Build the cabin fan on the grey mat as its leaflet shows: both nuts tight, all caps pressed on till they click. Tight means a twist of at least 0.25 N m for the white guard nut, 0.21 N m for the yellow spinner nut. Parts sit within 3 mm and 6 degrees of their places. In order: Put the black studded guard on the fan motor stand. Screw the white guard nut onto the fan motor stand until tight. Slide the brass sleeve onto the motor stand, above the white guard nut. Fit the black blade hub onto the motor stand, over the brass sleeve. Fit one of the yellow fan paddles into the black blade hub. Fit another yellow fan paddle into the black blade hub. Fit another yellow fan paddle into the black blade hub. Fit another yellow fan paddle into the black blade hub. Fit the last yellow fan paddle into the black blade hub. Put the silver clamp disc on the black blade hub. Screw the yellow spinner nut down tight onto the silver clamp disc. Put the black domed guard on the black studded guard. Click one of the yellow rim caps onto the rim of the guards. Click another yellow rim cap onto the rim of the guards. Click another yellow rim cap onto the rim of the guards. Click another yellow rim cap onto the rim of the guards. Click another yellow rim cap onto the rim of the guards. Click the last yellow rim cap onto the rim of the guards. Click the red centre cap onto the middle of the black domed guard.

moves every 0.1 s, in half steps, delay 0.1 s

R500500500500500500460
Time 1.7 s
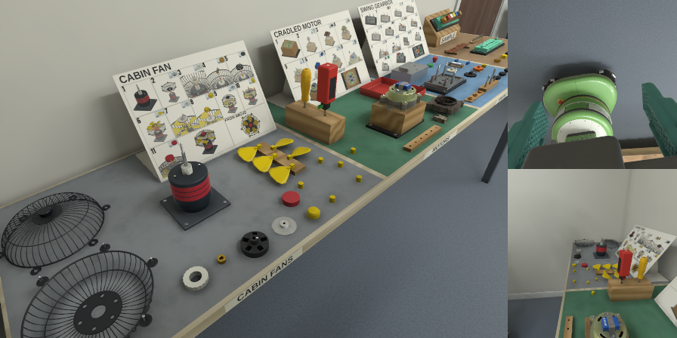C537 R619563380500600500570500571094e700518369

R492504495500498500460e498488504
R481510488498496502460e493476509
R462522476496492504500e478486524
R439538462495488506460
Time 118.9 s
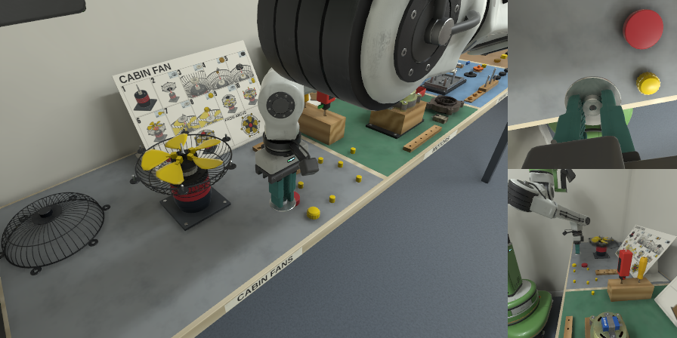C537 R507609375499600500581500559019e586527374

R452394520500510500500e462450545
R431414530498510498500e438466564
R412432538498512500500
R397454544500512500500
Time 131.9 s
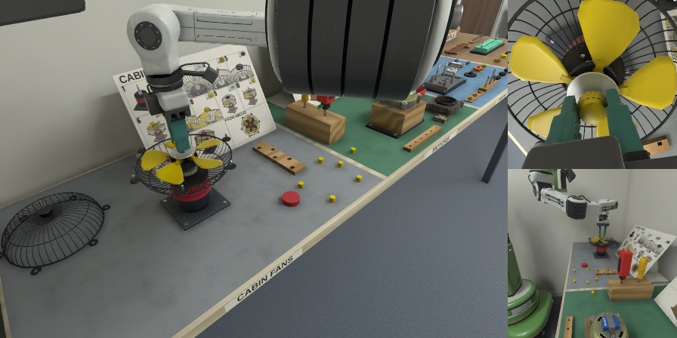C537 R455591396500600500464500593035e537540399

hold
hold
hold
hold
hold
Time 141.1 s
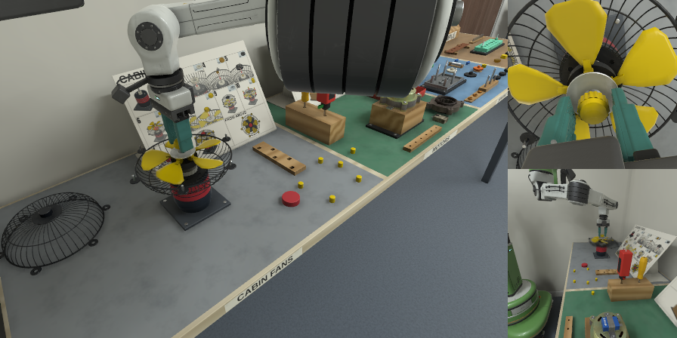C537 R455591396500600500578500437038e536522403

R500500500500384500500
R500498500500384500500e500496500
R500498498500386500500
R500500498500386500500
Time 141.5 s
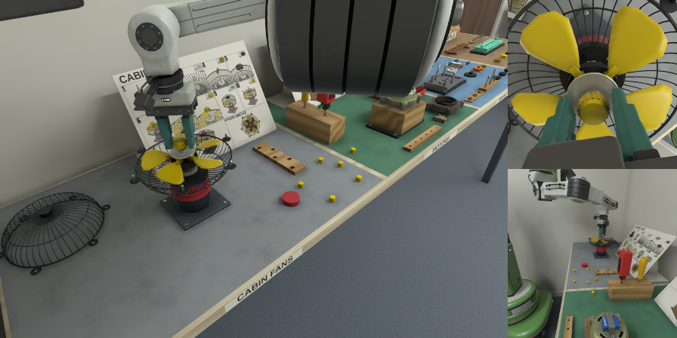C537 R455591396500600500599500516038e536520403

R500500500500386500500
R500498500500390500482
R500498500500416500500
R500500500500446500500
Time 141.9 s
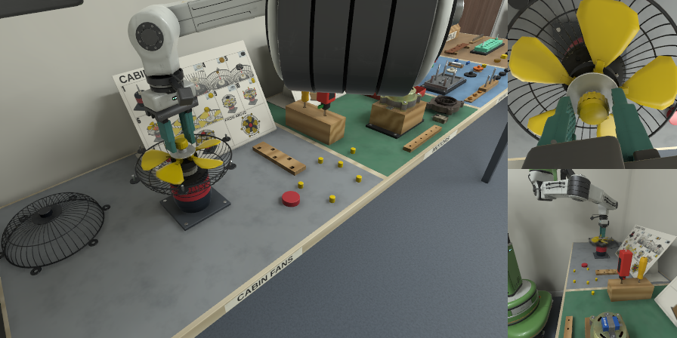C537 R455591396500600500558500581038e536518403

R500500500500474500500
hold
hold
hold
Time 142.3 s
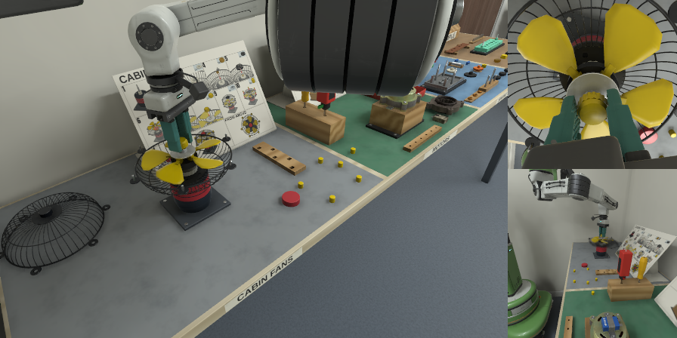C537 R455591396500600500543500590029e536517403

hold
R500500500500546500500e500508500
R500500500500592500500
R500498500500614500500
R500498500500616500500e504514498
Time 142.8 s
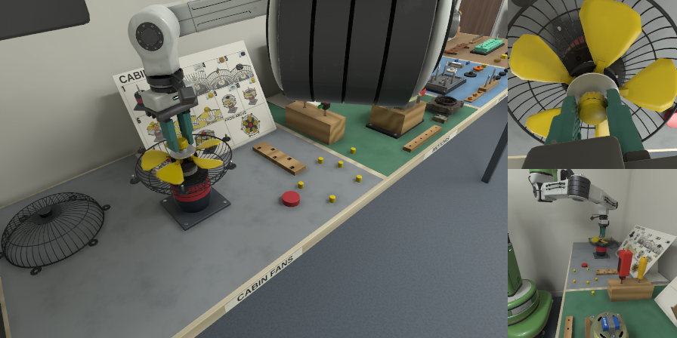C537 R455591396500600500583500556029e536519403

R500498498500614500500
R500498498500614500500
R500498498500614500500
R500498498500616500500
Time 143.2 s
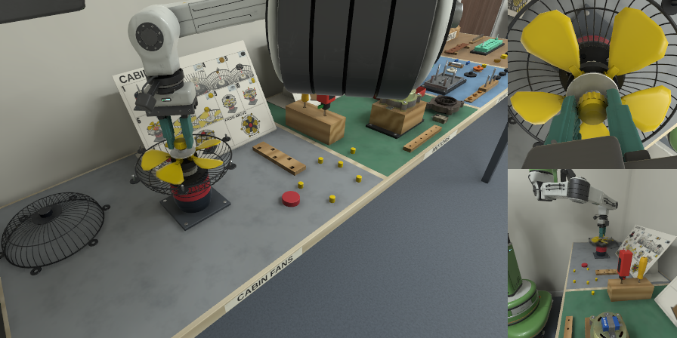C537 R455591396500600500597500477029e536521403

R500498498500616500500
R500498498500614500500e502518498
R500498498500614500500
R500498498500614500500
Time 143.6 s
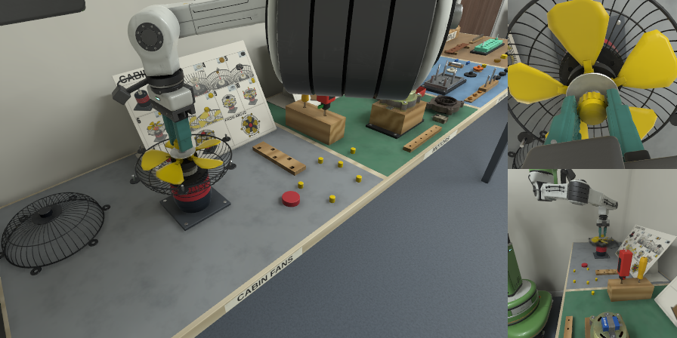C537 R455591396500600500549500413029e537524403

R500498500500614500500
R498498500500616500500
R498498500500616500500
R498498500500614500500e504522496
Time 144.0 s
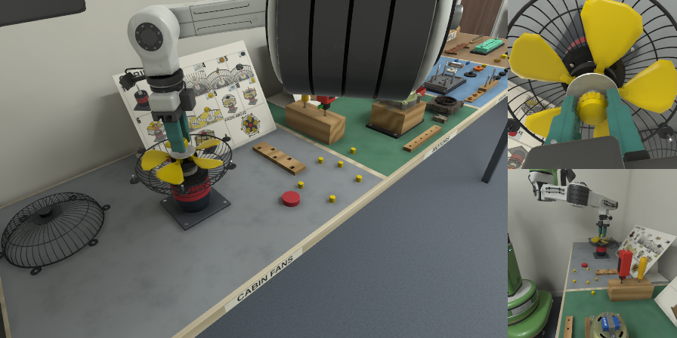C537 R455591396501600500468500405029e537526402

R500498500502614500500
R500498500502614500500
R500498500500616500500
R498498500500616500500
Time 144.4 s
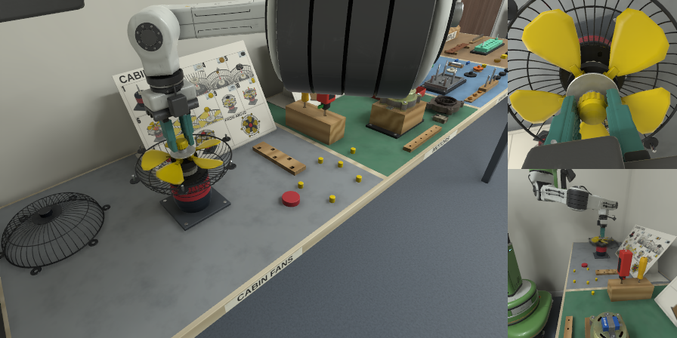C537 R455591396500600500409500459029e537530402

R500498500500614500500
R500498500500614500500
R500498500500616500500e503528494
R500498500500616500500
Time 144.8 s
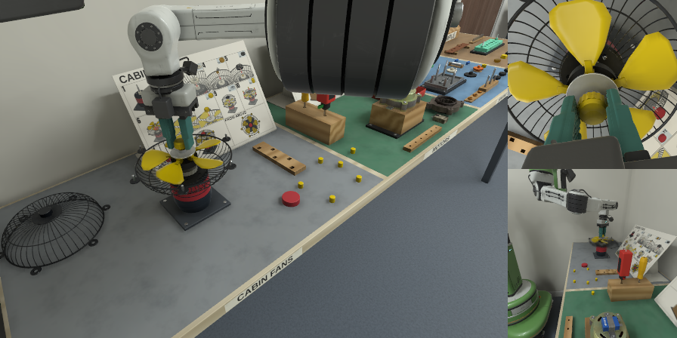C537 R455591396500600499408500540029e537535401

R500498500500614500500
R500498500500608500510
R500498500500584500509
R500498500500554500500
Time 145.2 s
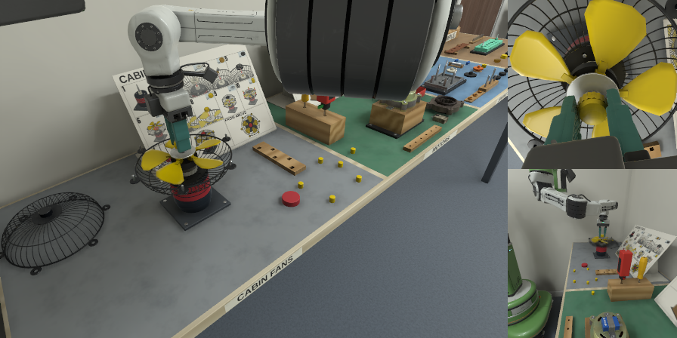C537 R455591396500600500459500591029e537539400

R500498500500526500500
hold
hold
R500500498500500500500
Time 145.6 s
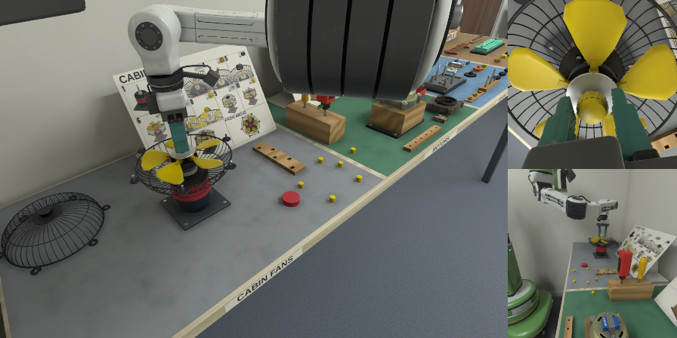C537 R455591396500600500471500596038e537540399

hold
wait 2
R500498500500454500500
R500498500500408500500
R500500500500388500500
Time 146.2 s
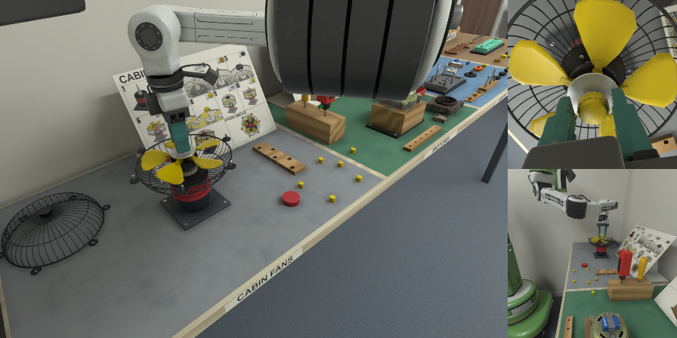C537 R455591396500600500442500582038e537538400

R500500500500386500500
R500498500500384500500e502482504
R502498500500384500500
R500500500500386500500
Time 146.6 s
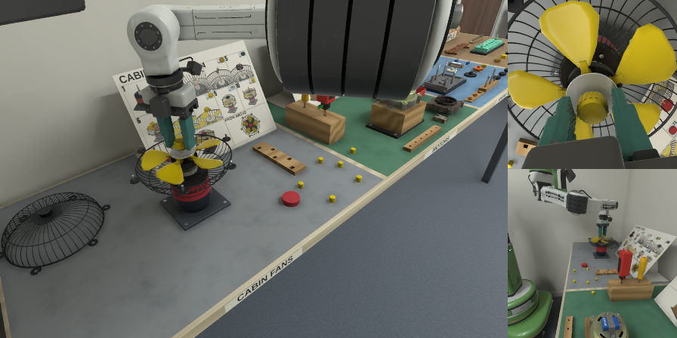C537 R455591396500600499401500512038e537533401

R500500500500386500500
R500500498500386502500
R500498500500386502500
R502498500500386500500e500488502
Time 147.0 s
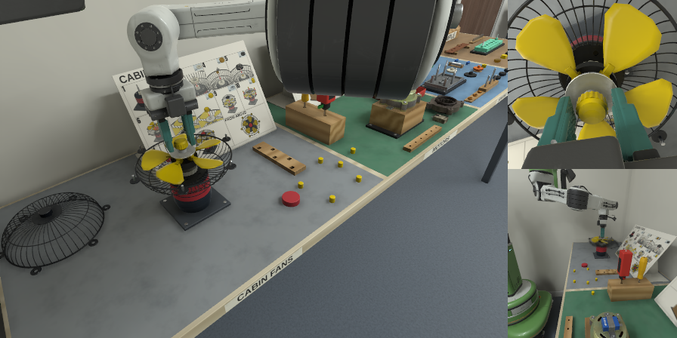C537 R455591396500600500424500435038e537528402

R500500500500386500500
R500500500500386500500
R500498500500384500500
R500498500500384500500
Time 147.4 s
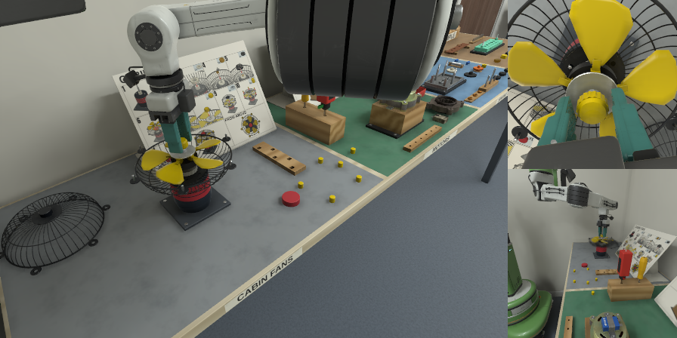C537 R455591396500600500496500400038e536525403

R500500500500386500500
R500500500500386500500
R500498500500386500500e502496500
R500498500500386500500
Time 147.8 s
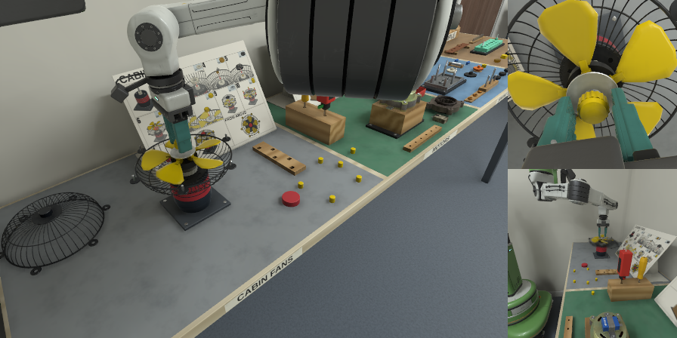C537 R455591396500600501571500430038e536522403

R500500500500386500500
R500500500500384500500
R500500498500384500500
R500498500500386500500
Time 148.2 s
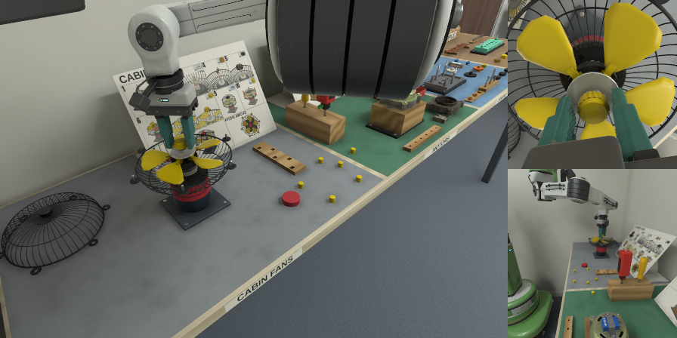C537 R455591396500600501600500506038e536520403

R500498500500386500500
R500500500500386500500e500498500
R500500498500390498482
R500500500500416500500
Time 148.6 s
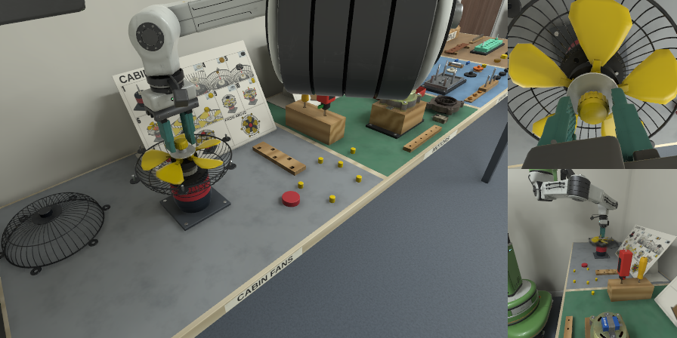C537 R455591396500600500564500576038e536518403

R500498500500446500500
R502498500500474500500
hold
R500500500
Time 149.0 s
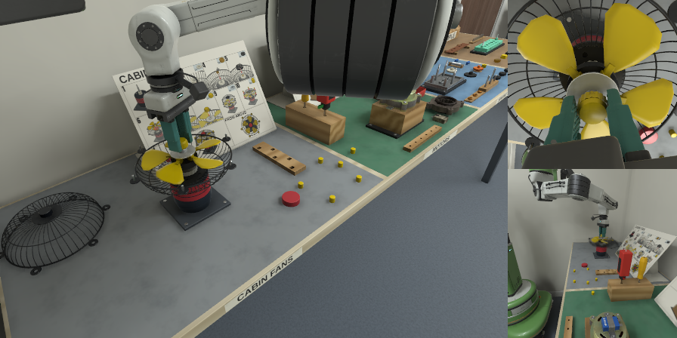C537 R455591396500600500543500590029e536518403

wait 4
R500500500500546500500
R500500500500592500500
R500500500500614500500
R500500500500614500500e504516498
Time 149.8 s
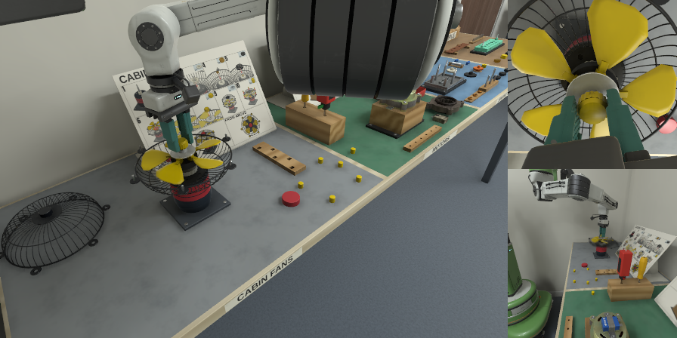C537 R455591396500600500576500565029e536518403

R500500500500614500500
R500500500500614500500
R500500500500616500500
R500500500500616500500
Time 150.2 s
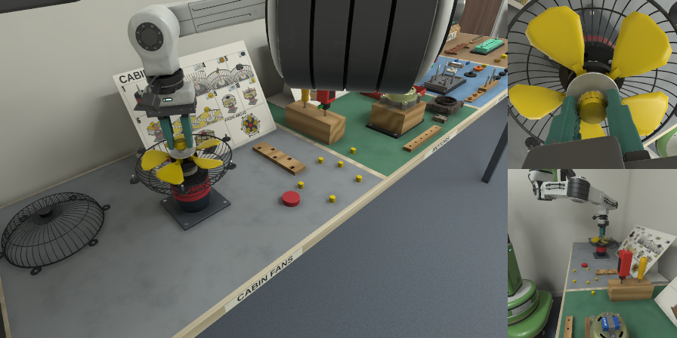C537 R455591396500600500599500487029e536521403

R500500500500614500500
R500500500500614500500
R500500500500614500500
R500500500500614500500e504520498
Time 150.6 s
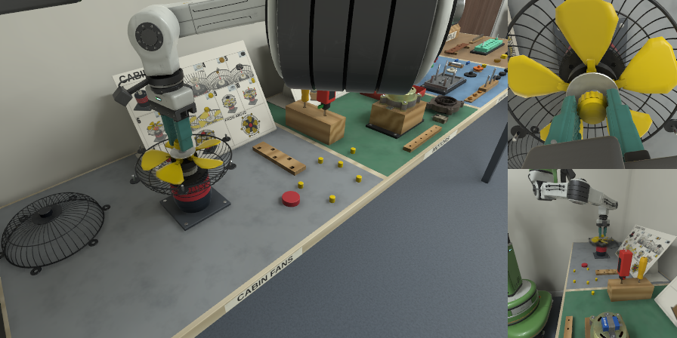C537 R455591396500600500558500418029e536523403

R500500500500616500500
R500500500500616500500
R500500500500614500500
R500500500500614500500
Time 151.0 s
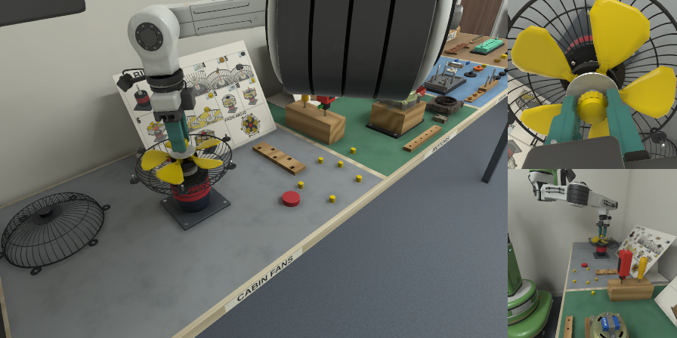C537 R455591396500600500478500402029e537526402

R500498500500616500500
R500498500500616500500e502522496
R500498500500614500500
R500498500500614500500
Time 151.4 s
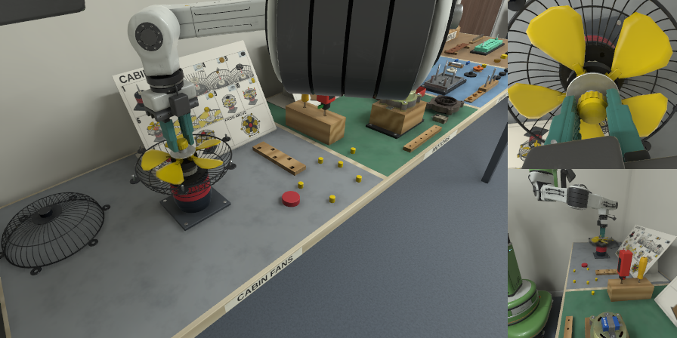C537 R455591396500600500413500450029e537530402

R500498500500614500500
R500498500500616500500
R500498500500616500500e503528494
R500498500500614500500
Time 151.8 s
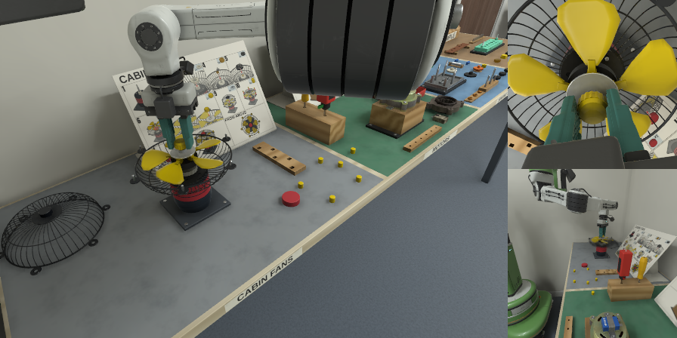C537 R455591396500600500405500530029e537534401

R500498500500614500500
R500498500500610500510
R500498500500584500509
R500498500500554500500
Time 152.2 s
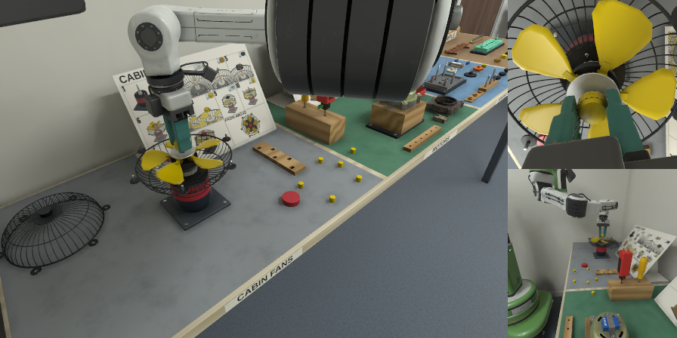C537 R455591396500600500455500589029e537539400

R500498500500526500500
hold
hold
hold
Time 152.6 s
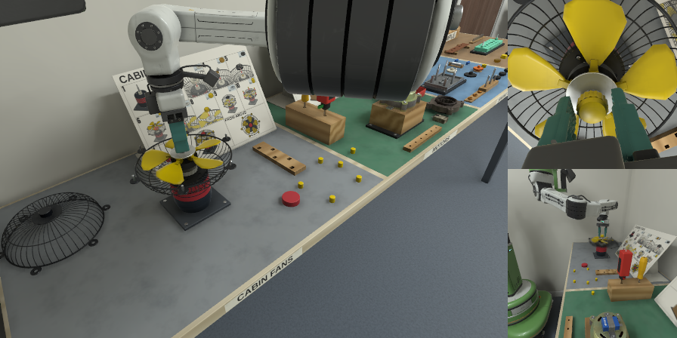C537 R455591396500600500470500596038e537539400

hold
hold
R500500498500456500500
R500500498500412500500
R500500500500392500500
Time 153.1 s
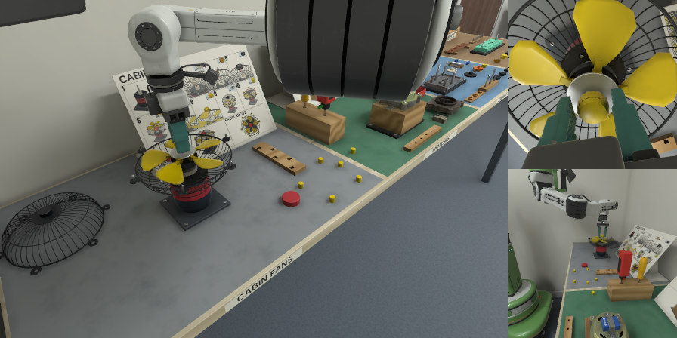C537 R455591396500600500443500582038e537537400

R500500500500390500500
R500498500500390500500
R500498500500390500500e502482504
R500498500500390500500
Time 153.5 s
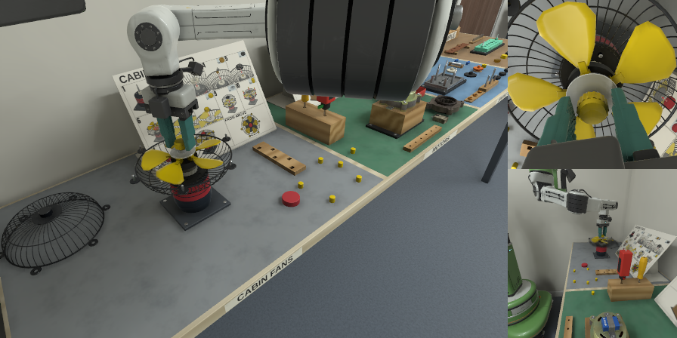C537 R455591396500600500401500517038e537532401

R502500498500390500500
R502500500500390500500
R500500500500390500500
R500500500500390500500e500488502
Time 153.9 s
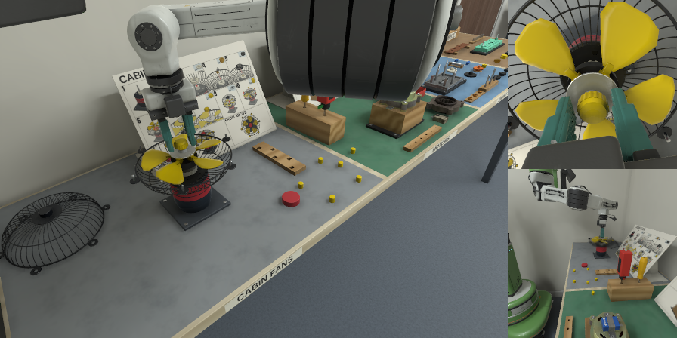C537 R455591396501600500419501441038e537528402

R500498500500390502500
R500498500500392500500
R500498500500392500500
R500500500500390500500
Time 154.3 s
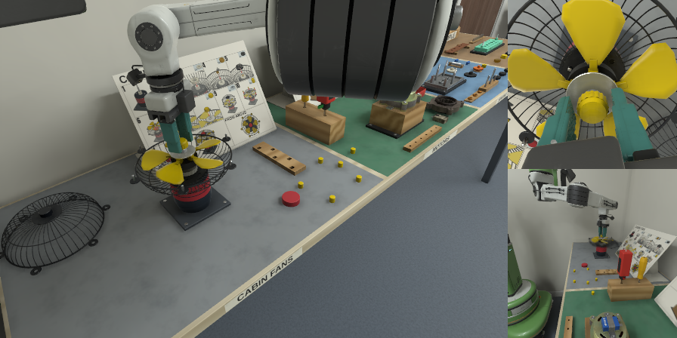C537 R455591396500600500485500401038e536525403

R502500500500390500500
R500500500500390500500e502496500
R500498500500390500500
R500498500500390500500
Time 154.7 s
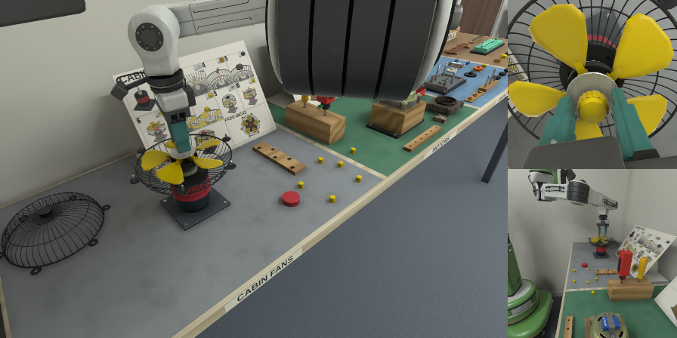C537 R455591396500600501560501420038e537523403

R500498500500390500500
R500500500500390500500
R500500500500390500500
R500500498500390498500
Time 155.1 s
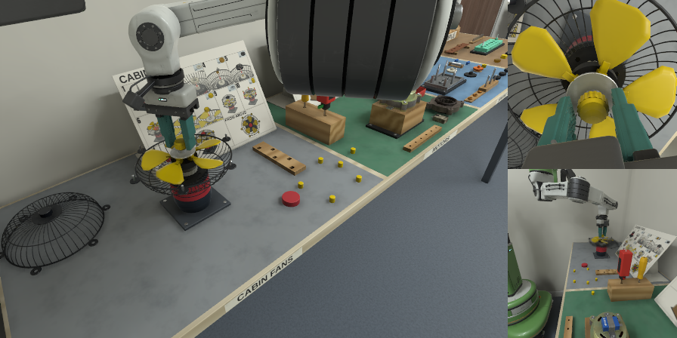C537 R455591396500600501599501487038e536520403

R500500498500390498500e494494501
R500500500500392500500
R500498500500396500480
R500498500500418500500
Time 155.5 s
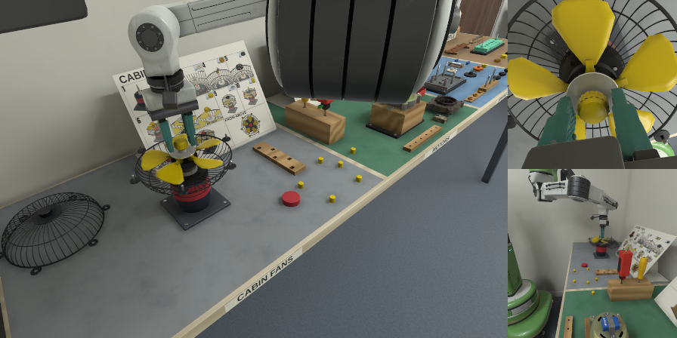C537 R455591396500600500580500561038e536518403

R498500500500446500500
R500500500500474500500
hold
hold
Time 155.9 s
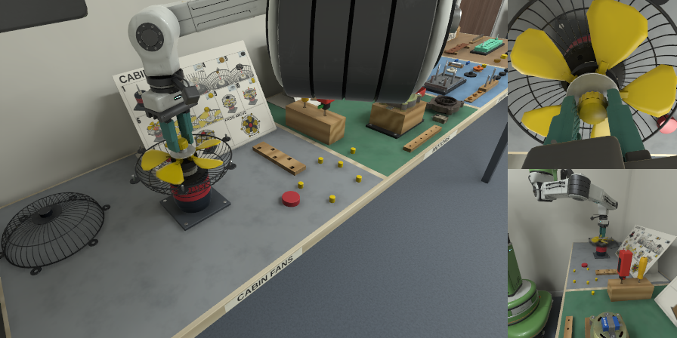C537 R455591396500600500562500578029e536518403

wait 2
R500498500500544500500
R500498500500588500500e504512498
R500498500500608500500
R500498500500610500500
